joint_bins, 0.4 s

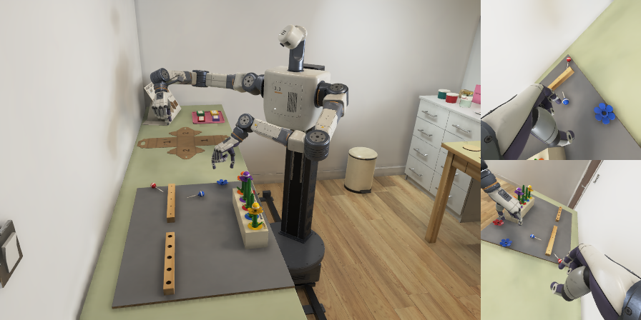R joints 25 88 -14 95 114 -72 -24, 470 -450 276, -10 16 -98, 84 54 0, 17, tips 15 24 125, 15 70 125, 6 43 74, -10 40 66, -21 39 60. L joints 68 12 -83 106 36 -75 47, 485 -112 133, 13 7 -99, -72 69 -5, 42, tips 15 -7 124, 15 -86 125, 6 -44 74, -10 -40 66, -21 -39 60. Torso joints 713. Base. Camera 1625 765 806, -75 -52 -41, -57 82 1

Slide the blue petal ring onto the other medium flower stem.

128 128 128 128 128 128 128 47 128 128 128 128 128 128 128 128 128 128 128 128 128 128 128 97 116 119 118 97 134 159 114 128 128 128 128 128 128 128 128 128 128 128 128 128 128 128 128 128 128 128
